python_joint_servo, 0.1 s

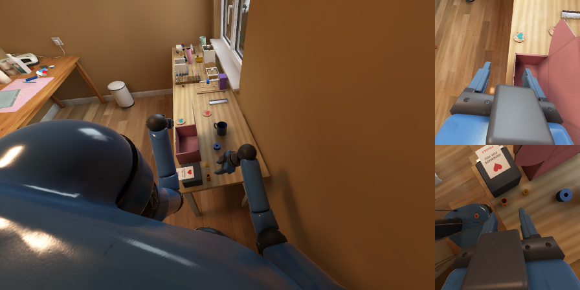R joints -40 21 93 28 -96 -63, 417 208 172, -10 53 -84, 94 33 10, 49. L joints 42 11 122 -3 -87 -9, 463 573 274, 51 52 -69, 61 -78 -14, 71. Torso joints 684. Base. Camera 96 35 842, 53 29 -79, 48 -88 0
right.servo_j([-0.706, 0.375, 1.617, 0.489, -1.672, -1.103])
right.gripper.move(0.049)
left.servo_j([0.731, 0.190, 2.129, -0.049, -1.510, -0.150])
left.gripper.move(0.071)
torso.move(0.684)
base.move(0.000, 0.000, 0.000)

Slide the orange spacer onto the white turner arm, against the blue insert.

right.servo_j([-0.748, 0.499, 1.310, 0.453, -1.654, -1.298])
